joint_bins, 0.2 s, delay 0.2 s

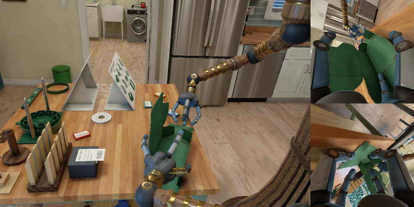R joints 97 62 -118 104 111 -54 -85, 497 -319 47, 19 77 -61, 15 59 79, 67, tips 0 -42 178, 45 0 179, 0 45 179, -44 0 179. L joints 52 43 -89 74 126 -75 -35, 607 30 106, -23 -96 -18, -86 29 -43, 195, tips 0 111 179, 110 0 179, 0 -109 178, -102 0 181. Torso joints 394. Base. Camera 663 789 748, 0 -88 -48, -100 -3 5

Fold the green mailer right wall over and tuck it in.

132 129 130 135 135 129 124 93 128 127 129 128 128 128 128 128 128 128 128 128 128 128 128 128 128 128 128 255 128 128 128 128 128 128 128 127 128 128 128 128 128 128 128 128
